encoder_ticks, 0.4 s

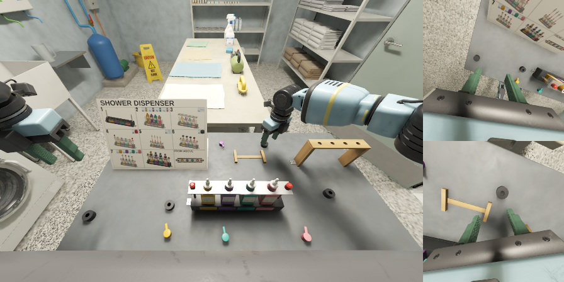R joints 117 33 -110 70 98 -74 6, 608 -257 872, -1 0 -100, 51 -86 0, 59. L joints 127 76 -85 124 -77 102 -122, 381 357 1055, 1 -1 -100, 15 -99 1, 52. Torso joints 427. Base. Head 0 48. Camera 182 0 1335, 67 0 -74, 0 -100 0
3377,2419,799,2849,3168,1207,2114,59,3495,2911,1087,3459,1167,3212,665,52,427,0,0,2048,2048,2594

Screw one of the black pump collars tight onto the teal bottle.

3315,2339,822,2648,3177,1214,1997,59,3495,2911,1086,3459,1168,3212,665,52,427,0,0,2048,2047,2594
